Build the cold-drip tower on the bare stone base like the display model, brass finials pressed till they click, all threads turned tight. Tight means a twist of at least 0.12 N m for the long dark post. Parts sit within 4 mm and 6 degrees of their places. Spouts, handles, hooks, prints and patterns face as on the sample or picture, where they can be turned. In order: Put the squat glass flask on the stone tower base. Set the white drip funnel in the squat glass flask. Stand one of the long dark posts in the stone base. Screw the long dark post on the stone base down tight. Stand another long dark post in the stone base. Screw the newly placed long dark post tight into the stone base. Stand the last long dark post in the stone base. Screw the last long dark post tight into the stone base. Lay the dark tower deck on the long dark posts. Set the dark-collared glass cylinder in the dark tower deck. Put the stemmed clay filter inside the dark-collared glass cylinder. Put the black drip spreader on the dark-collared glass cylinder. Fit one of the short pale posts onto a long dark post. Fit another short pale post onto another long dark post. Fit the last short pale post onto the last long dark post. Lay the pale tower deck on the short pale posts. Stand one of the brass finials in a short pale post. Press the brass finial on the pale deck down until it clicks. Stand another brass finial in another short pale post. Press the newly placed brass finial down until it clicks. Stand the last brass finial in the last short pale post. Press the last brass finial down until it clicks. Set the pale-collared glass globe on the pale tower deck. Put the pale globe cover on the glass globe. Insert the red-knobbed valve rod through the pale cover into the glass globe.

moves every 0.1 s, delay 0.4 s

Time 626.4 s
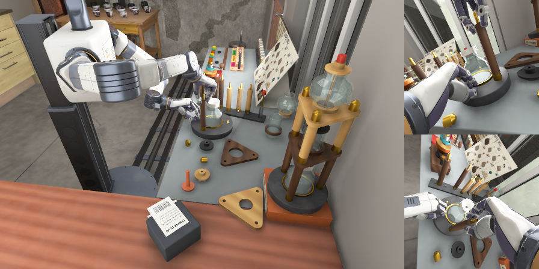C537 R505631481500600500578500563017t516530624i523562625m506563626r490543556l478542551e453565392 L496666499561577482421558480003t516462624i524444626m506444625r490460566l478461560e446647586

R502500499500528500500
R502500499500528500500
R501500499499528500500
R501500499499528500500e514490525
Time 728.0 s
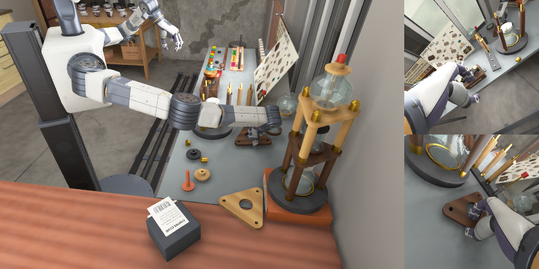C537 R560668463498600500497500600021t515527624i524563625m507563625r491540560l479540555e490602415 L464608575500600500403500523032t516475623i523428625m506427624r490460565l479461559e389605627

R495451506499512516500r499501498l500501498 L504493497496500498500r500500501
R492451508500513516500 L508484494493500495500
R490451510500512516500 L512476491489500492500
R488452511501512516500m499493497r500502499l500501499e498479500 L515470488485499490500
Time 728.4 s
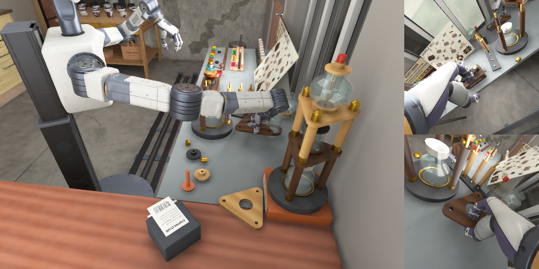C537 R558651464482598499510503599021t515527624i523563625m507563625r491540558l479540553e491593418 L464608575500600500403500523038t515479624i524426626m506426625r490460566l478461559e389605627

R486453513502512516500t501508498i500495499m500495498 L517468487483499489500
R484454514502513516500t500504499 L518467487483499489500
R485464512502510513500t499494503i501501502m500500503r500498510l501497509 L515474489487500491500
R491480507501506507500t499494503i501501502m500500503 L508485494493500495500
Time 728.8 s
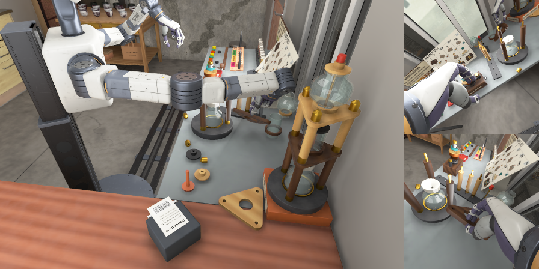C537 R554631468461592505526506596003t516539621i523557623m506557623r490541556l478541551e492586419 L469599571509599486403512521039t515480624i524426626m506426625r490460566l478461559e391605626

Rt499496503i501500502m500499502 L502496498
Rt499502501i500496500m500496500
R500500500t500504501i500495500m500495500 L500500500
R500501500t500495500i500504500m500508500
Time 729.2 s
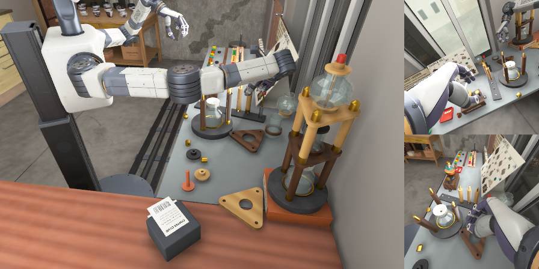C537 R548616473447584513538510592005t515536624i524556625m506556625r490540565l479539559e491581416 L475588566521593468405527517039t515480624i524426626m506426625r490460566l478461559e394607625

R501506499499497497500t500481500i500517500m500521500
R503514499499494494500t500470500i500530500m500533500
R503526502498491490500t500469500i500533500m500526501
R501538505498489488500i500523500m500520500
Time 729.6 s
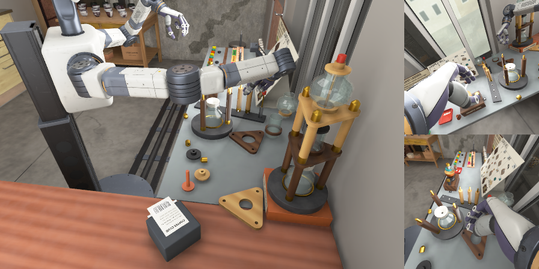C537 R548616473447584513538510592001t515537625i524553625m506553625r490540566l479539560e490581416 L475588566521592468405527517039t515480624i524426626m506426625r490460566l478461559e394607625

R497547506499488486500
R495551504500488486500e497517487
R494553499500488486500e494517485
R496552493500488486500e494517486
